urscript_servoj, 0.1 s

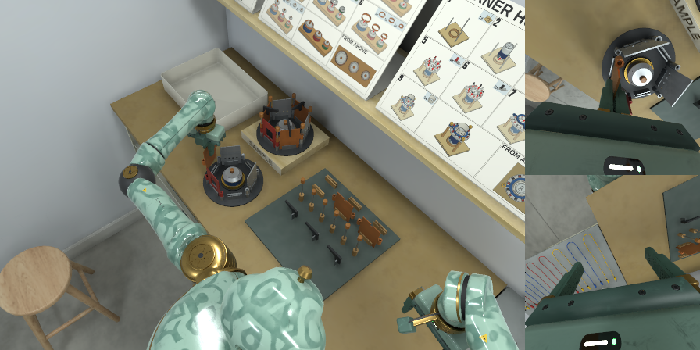R joints 133 28 -94 105 -96 116 -142, 402 -88 323, 0 0 -100, 0 100 0, 110. L joints 112 110 -96 83 125 -118 -127, 236 702 129, 0 -1 -100, 65 -76 0, 2. Torso joints 303. Base. Camera 21 -150 1169, 25 53 -81, 90 -45 -1
servoj([2.3255, 0.4864, -1.6424, 1.8248, -1.6679, 2.0173, -2.4721]) # right
rq_move(0) # right
servoj([1.9507, 1.9271, -1.6715, 1.4479, 2.1805, -2.0667, -2.2125]) # left
rq_move(250) # left
set_torso([0.303])
set_base([0.000, 0.000, 0.0000])

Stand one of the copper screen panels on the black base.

servoj([2.3297, 0.4863, -1.6415, 1.8236, -1.6668, 2.0207, -2.4741]) # right
servoj([1.9819, 1.9307, -1.6947, 1.4490, 2.1709, -2.0701, -2.2136]) # left
rq_move(255) # left
set_torso([0.301])
set_base([0.000, 0.000, 0.0001])
